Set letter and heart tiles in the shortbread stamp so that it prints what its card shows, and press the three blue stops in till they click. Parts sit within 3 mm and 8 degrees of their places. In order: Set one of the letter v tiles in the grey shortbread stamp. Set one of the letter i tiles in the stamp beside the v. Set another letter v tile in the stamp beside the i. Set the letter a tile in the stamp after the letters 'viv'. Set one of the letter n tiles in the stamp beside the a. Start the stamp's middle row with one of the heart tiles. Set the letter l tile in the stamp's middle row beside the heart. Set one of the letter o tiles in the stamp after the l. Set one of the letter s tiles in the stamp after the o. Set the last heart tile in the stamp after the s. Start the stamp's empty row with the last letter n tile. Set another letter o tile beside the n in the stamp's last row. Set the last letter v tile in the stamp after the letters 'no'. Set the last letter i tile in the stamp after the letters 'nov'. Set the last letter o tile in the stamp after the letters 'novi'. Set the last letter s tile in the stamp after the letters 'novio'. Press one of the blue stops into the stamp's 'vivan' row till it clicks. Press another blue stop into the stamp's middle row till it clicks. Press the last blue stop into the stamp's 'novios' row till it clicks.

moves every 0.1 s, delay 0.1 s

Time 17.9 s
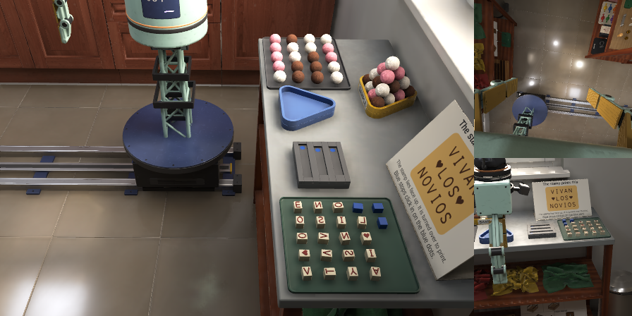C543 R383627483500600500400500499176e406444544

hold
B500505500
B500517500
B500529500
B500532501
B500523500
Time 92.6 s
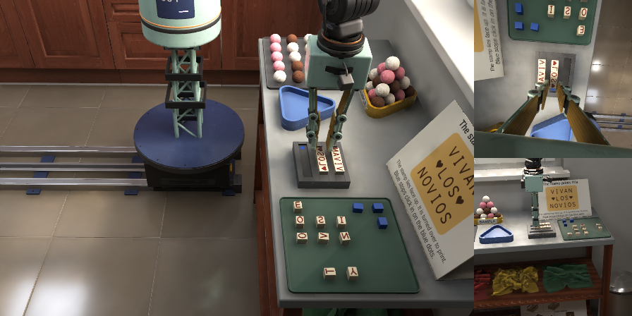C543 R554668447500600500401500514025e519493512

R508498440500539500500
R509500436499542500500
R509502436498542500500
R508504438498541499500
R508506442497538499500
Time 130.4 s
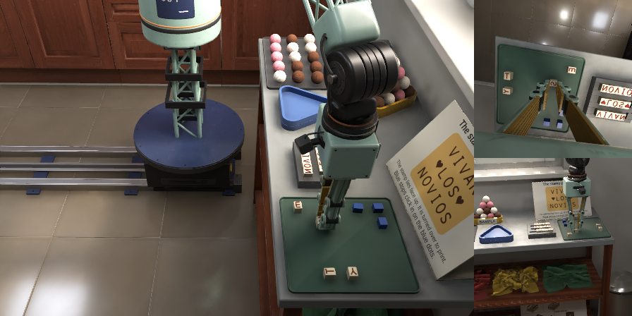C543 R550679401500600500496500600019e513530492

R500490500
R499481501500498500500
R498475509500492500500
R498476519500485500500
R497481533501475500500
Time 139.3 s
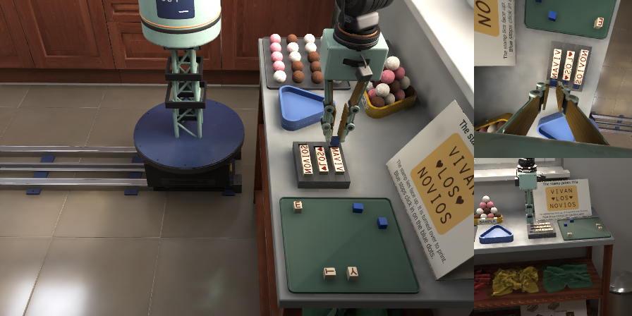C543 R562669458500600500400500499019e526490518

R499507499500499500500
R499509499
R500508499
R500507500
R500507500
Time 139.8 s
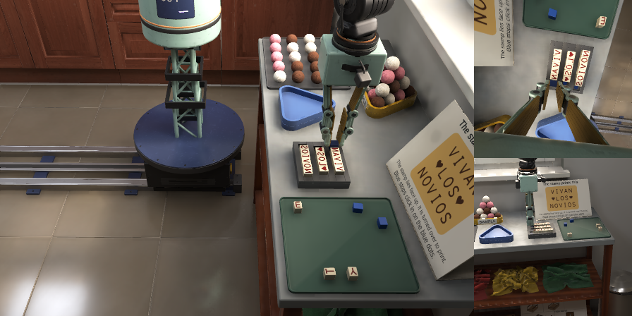C543 R562673457500600500400500498019e526493516

hold
hold
hold
R500503500
R500506500
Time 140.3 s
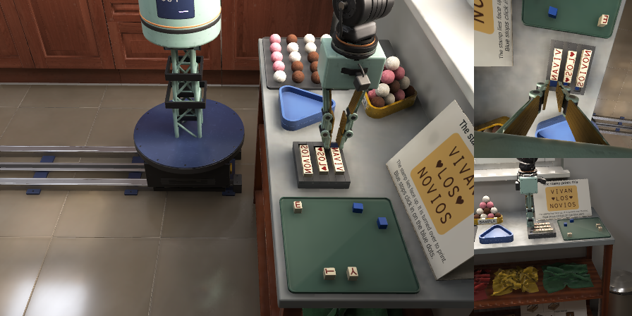C543 R562675458500600500400500498019e526494516

R500507500
R500507500
R500508500
R500507500
R500503500
R500499500
R500498500
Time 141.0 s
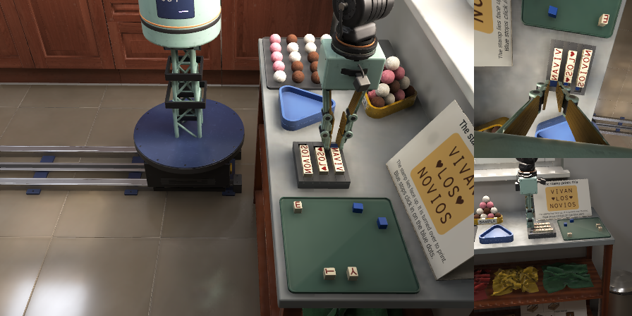C543 R562675458500600500400500498019e527494516

hold
hold
R500500500
hold
hold
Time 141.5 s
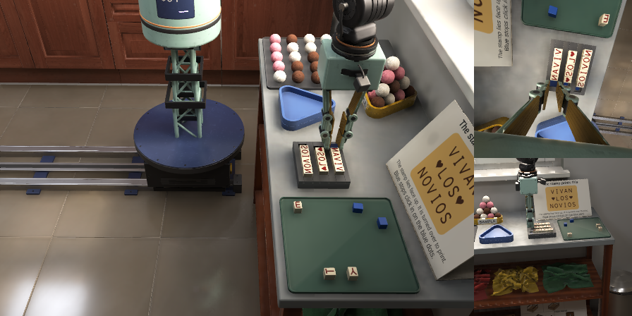C543 R562675458500600500400500498019e527494516

hold
R500500500500500500510
R500500500500500500505
hold
hold
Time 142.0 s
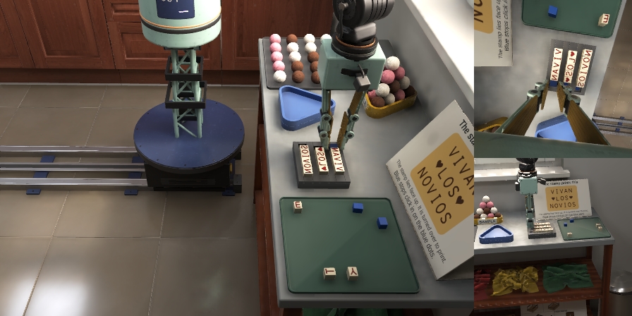C543 R562675458500600500400500498024e527494516

R500497500
R500491500
R500486497
R502485488500501500500
R505487476500502500508
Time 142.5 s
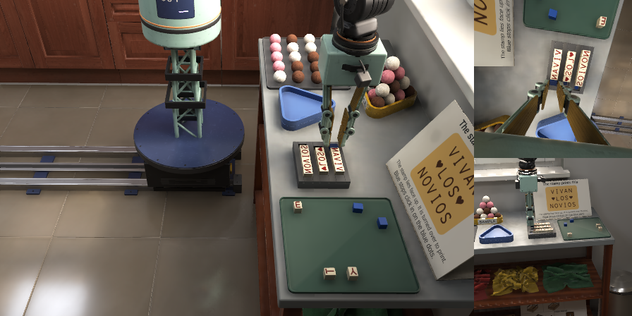C543 R562671457500600500400500499024e525491517

R507491462500503500500
R509495451500504500500
R511501442500505500500
R511505440499506499500
R510509444498505499500
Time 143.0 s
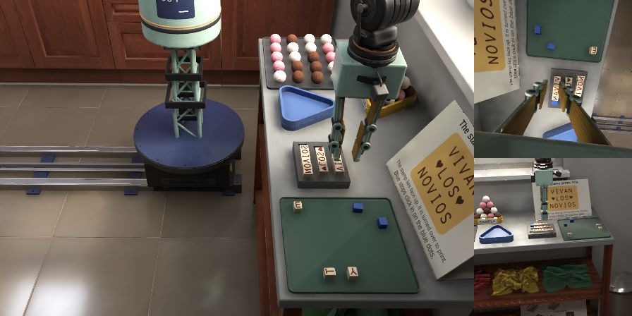C543 R567667432499600502400499506032e524507507

R509511454498504499500
R507512468
R503512481497502499500
R501510491
R501507497
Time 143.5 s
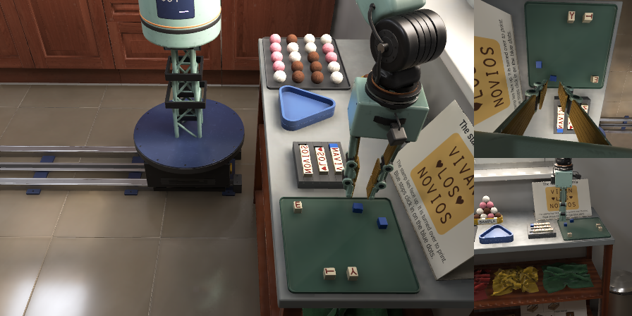C543 R569672414499600502401499512032e524523500

hold
hold
R500500500
hold
hold
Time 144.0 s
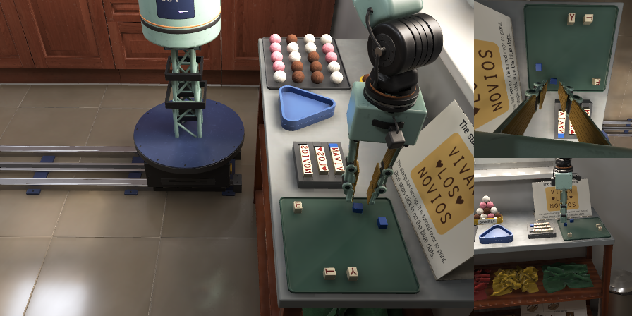C543 R570674414500600500401500512032e524523500

R500505500500501500494
R500510499
R500512499500501500500
R500509500
R500506500
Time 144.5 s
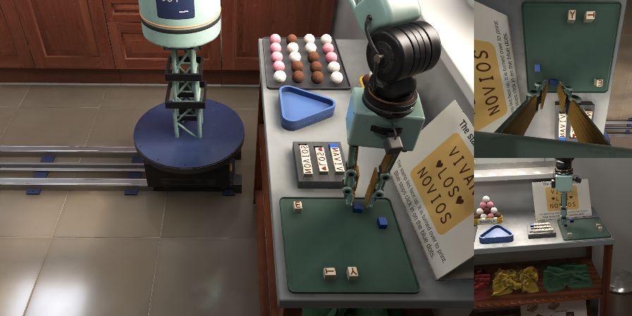C543 R570677414500600500401500513026e525526499

R500504500500500500484
hold
hold
hold
R500498500
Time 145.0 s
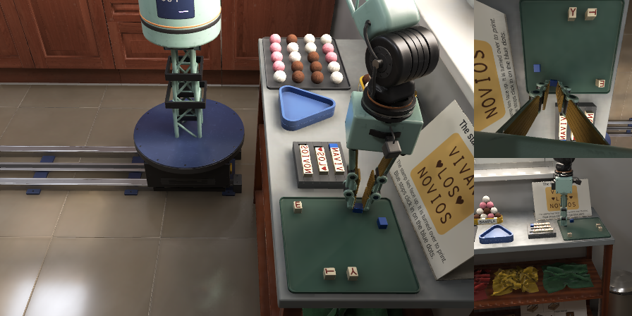C543 R570679414500600500401500513019e525526499

R500490500
R500481502
R496476510500499500500
R492477520500498500500
R487481534501497500500
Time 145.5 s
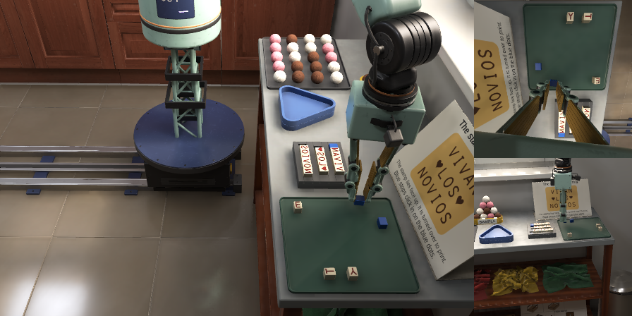C543 R569671417500600499401500512019e523515503

R482487546501496501500
R478494556502495501500
R477498560502494501500
R478503557503494502500
R481504550504495502500
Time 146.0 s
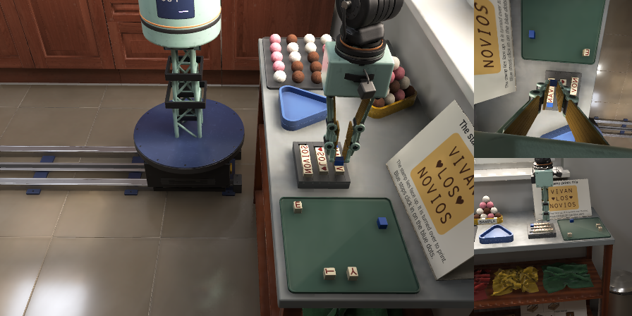C543 R558666444501600497400502503019e520491514

R486506536504497502500
R491506522503498501500
R496506510
R499504503
hold
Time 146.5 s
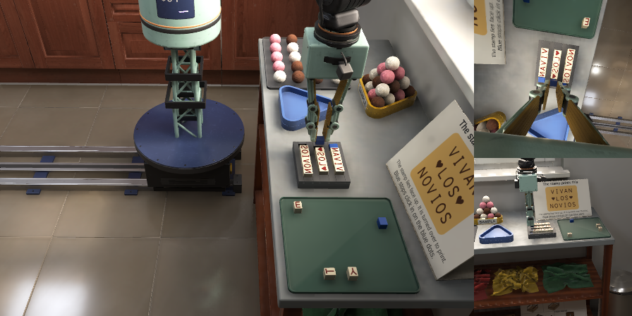C543 R553669458500600500400500499019e520487516

hold
hold
R500504499
R500507499
R500510499
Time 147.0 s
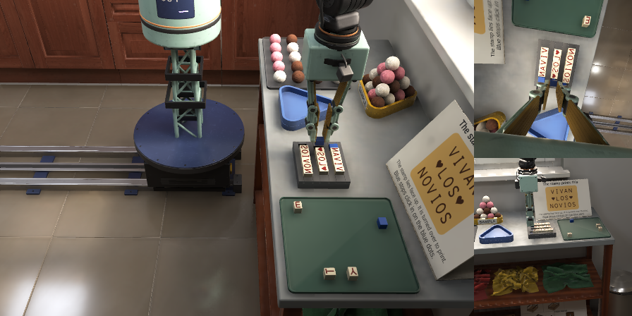C543 R553670458500600500400500499019e520489516

R500509500
R500507500
R500505501
hold
R500501500
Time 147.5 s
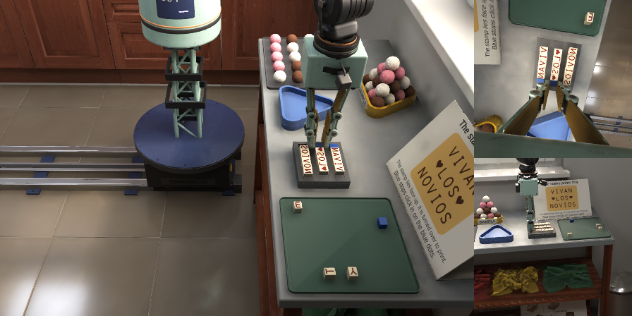C543 R553674458500600500400500499019e521491514

hold
hold
R500503500
R500506500
R500508500
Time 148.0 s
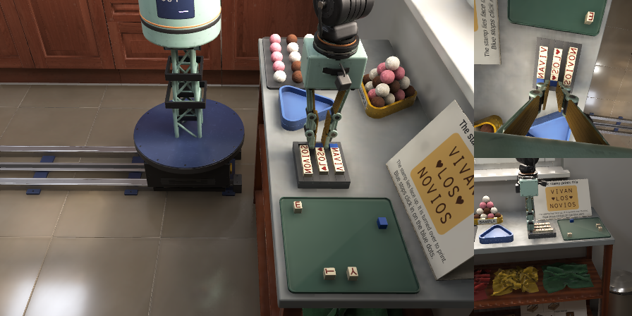C543 R553674458500600500400500499019e521491514

R500509500
R500509500
R500508500
R500504500
R500500500
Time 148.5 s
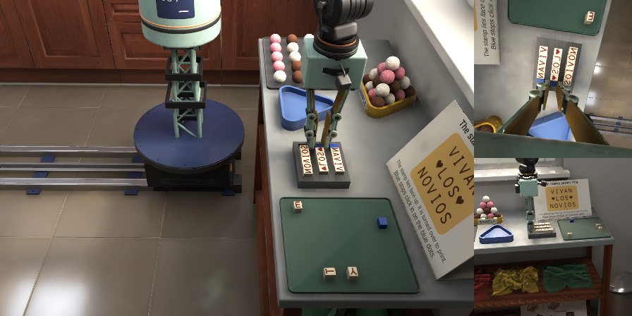C543 R553675458500600499400500499019e521491514

R500499500
hold
hold
R500499500500500500510
R500499500500500500505
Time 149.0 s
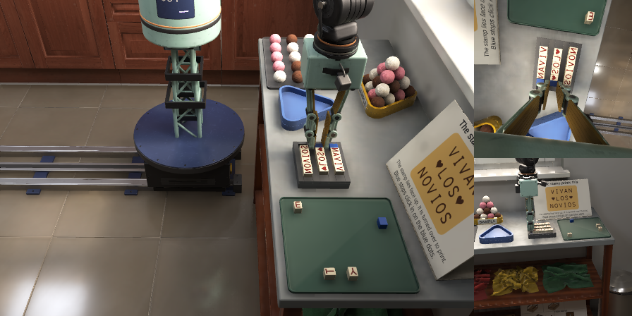C543 R553675458500600500400500499019e521491514

hold
hold
R500497500
R500492500
R502487495500496500500
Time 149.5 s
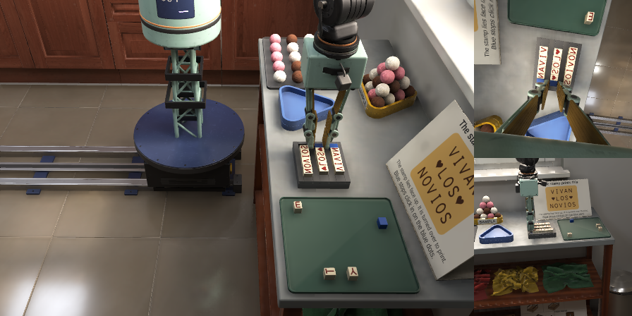C543 R553674458500600500400500499024e521490515

R506485487500489500500
R512488474500479500508
R518492461500469500500
R522496452500463500500
R523499450500461500500
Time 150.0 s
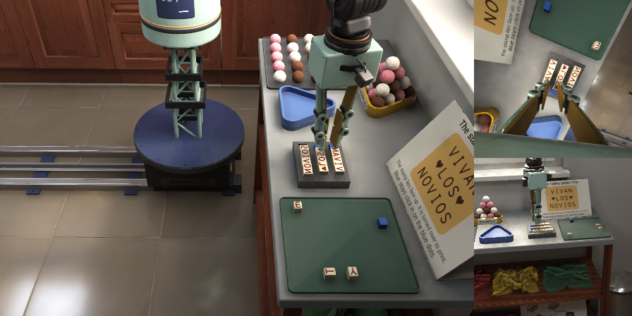C543 R559667444500600500407500462032e521496511

R523501450499460500500
R523503449498460499500
R523504449498461499500
R521506451498462498500
R521509453498463498500
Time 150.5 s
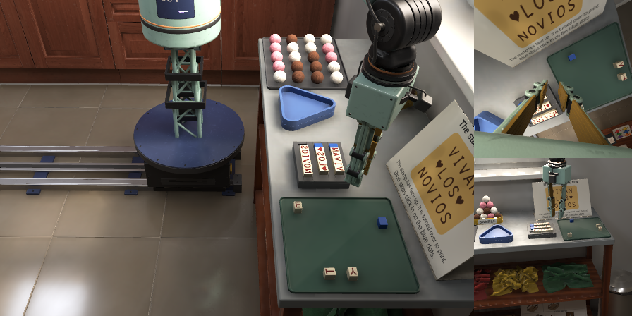C543 R571667418499600502457502410032e525521501

R518511459497468498500
R513514470497478498500
R508513482497487499500
R503510491497494499500
R501507497
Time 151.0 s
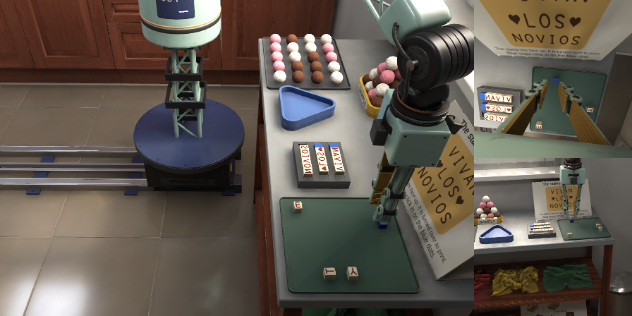C543 R578673402499600502501502400032e527542496

hold
hold
hold
R500505500500501500494
R500511499500501500500
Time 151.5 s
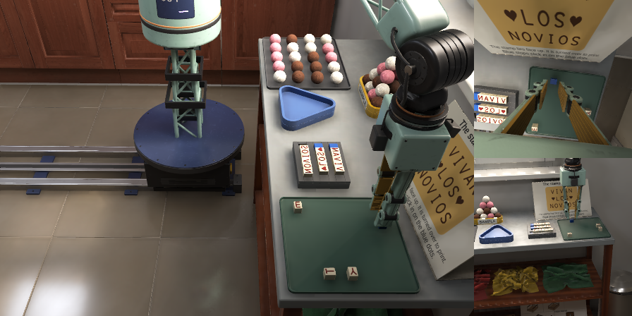C543 R578674401500600500501500400032e527542496

R500513499
R500508500
R500504500
R500503500500500500484
R500502500
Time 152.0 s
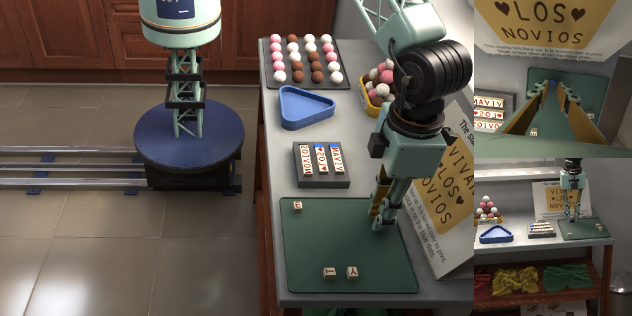C543 R578678401500600500500500400023e528545496

hold
hold
R500499500
R500491500
R499482502500501500500
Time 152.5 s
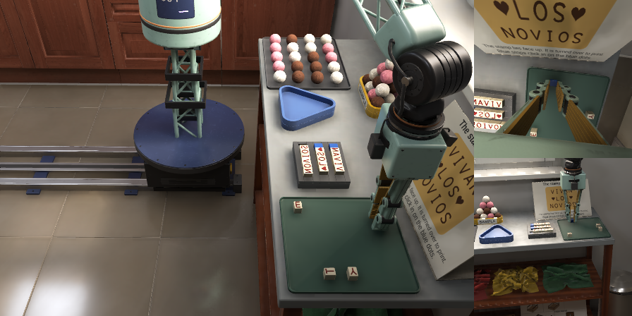C543 R578678401500600500500500400019e527544496

R495475509500507500500
R489476519500515500500
R481481531500523500500
R476487539501529500500
R473492546502535500500
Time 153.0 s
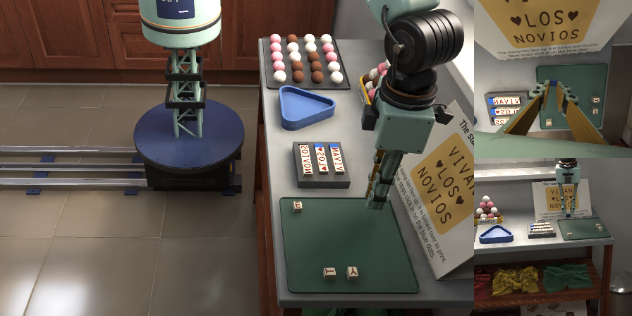C543 R572668411501600498473498404019e524517502

R470496550503539501500
R469499553503540501500
R468501554504540501500
R468501554504540501500
R470502552504540501500
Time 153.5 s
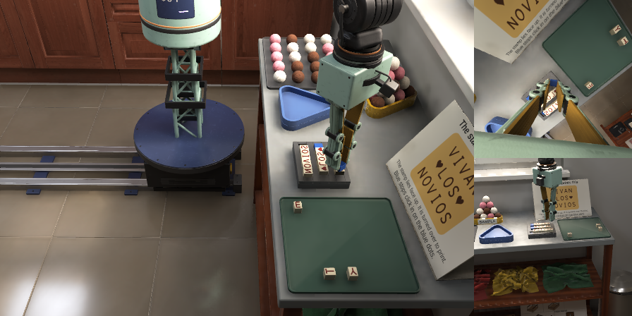C543 R556666439502600497416500446019e517492512

R472504549504537501500
R478506538503529502500
R485506525503519502500
R493505512503510502500
R498505503
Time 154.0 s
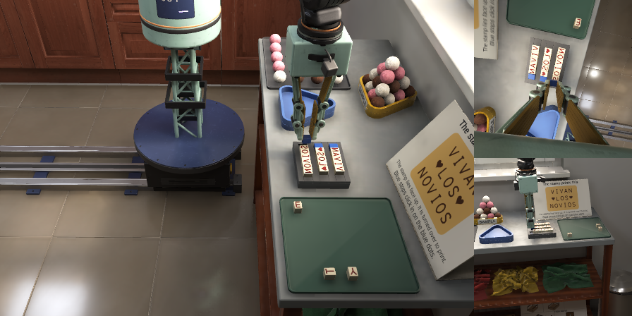C543 R544668460500600499400500497019e515484516

hold
hold
hold
R501503500
R501507499
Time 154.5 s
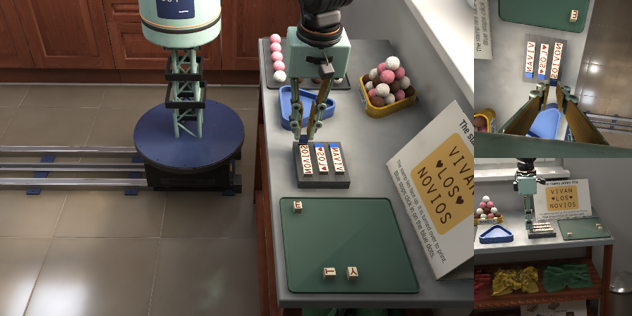C543 R544669460499600500400499498019e515485515

R500509499
R500509500
R500507500499500499500
R500506500
hold
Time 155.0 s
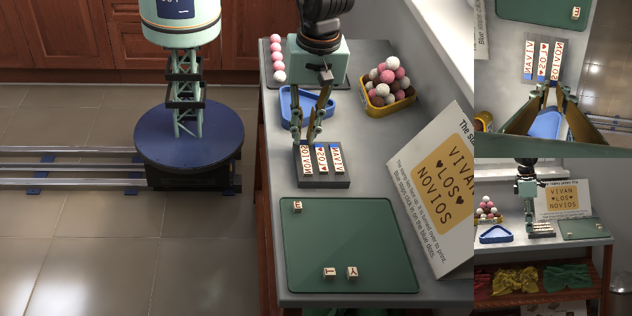C543 R544674459500600500400500498019e516488514

hold
hold
R500504500
R500506500
R500508500
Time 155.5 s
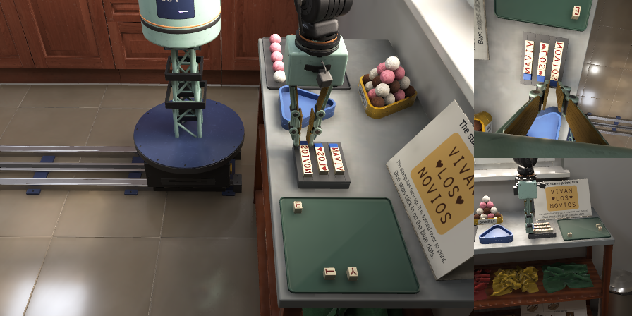C543 R544674459500600499400500498019e516488514

R500510500
hold
hold
R500505500
R500501499
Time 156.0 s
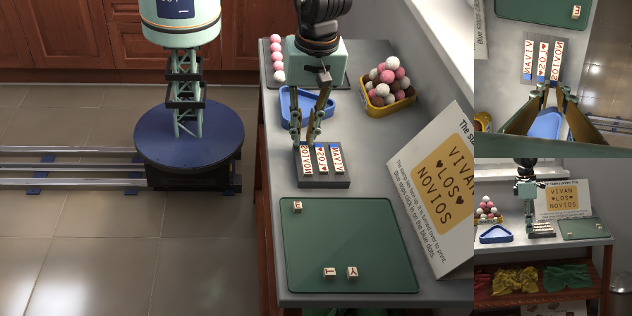C543 R544674460500600499400500498019e516488514

R500500499
hold
R500500500
hold
R501500500501500500510
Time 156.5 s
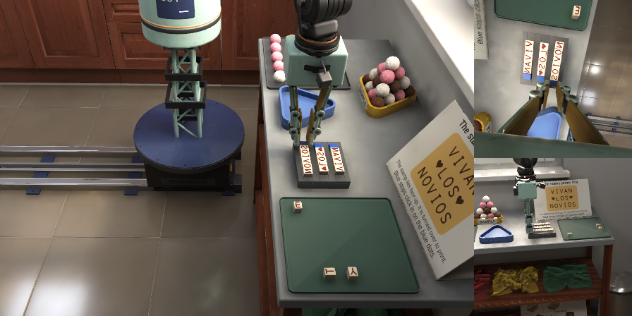C543 R544674460500600500400500498019e516488513

R500500500500500501505
hold
R500500500
R500499500
R500492500
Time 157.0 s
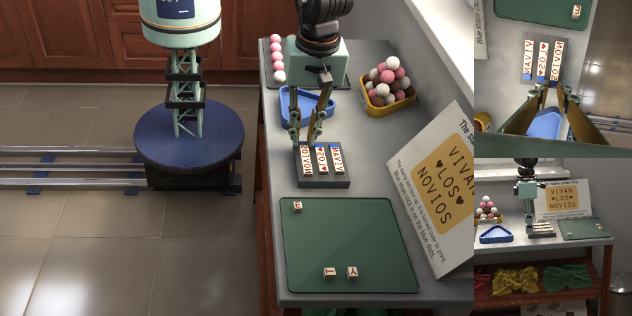C543 R544674459500600500400500498024e516489513

R501482499500500500526
R503469496
R505460492500501500540
R509455483500501500540
R514455475501500500540
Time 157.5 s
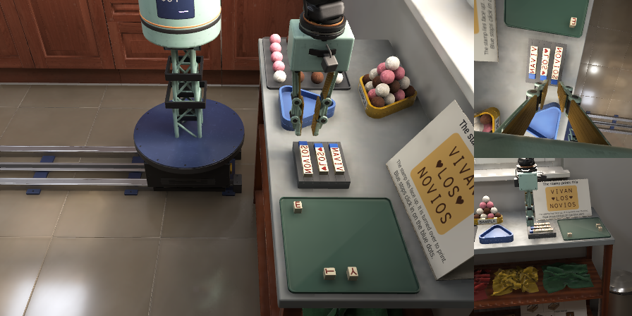C543 R546660457500600499400500499041e513478519

R517461472501499500540
R516468473501500500537
R512479479500500500500
R508488486
R504495494
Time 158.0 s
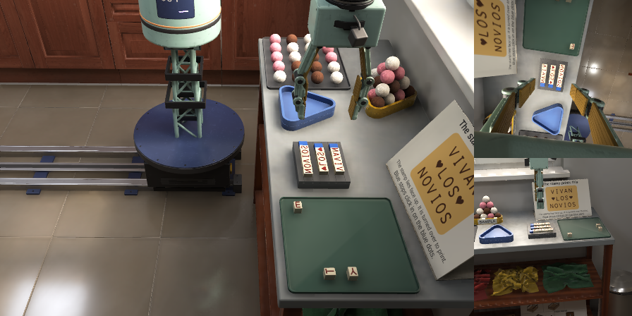C543 R553642444500600501400500498100e513477520

hold
hold
hold
hold
hold
